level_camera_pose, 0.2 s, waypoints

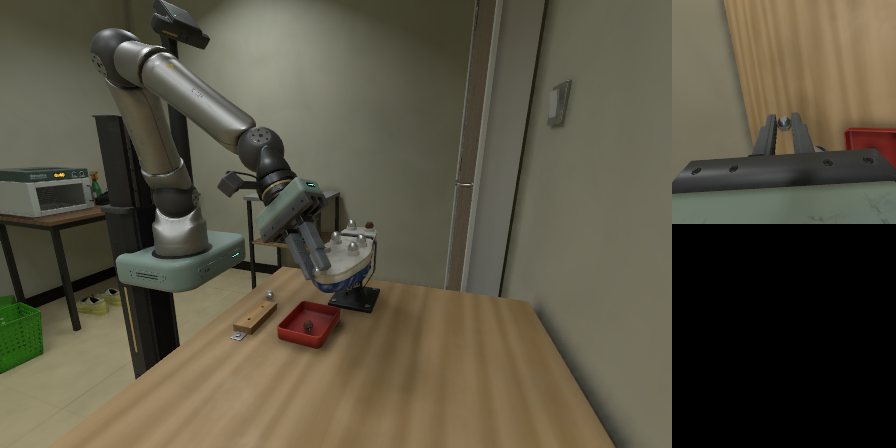R -28 170 410, 44 72 -53, -68 66 33, 18. Base. Camera 348, 0 25 97, 100 -1 0
R493542352544572447432566533018 B500500500

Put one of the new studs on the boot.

R493539359543567439419559507000
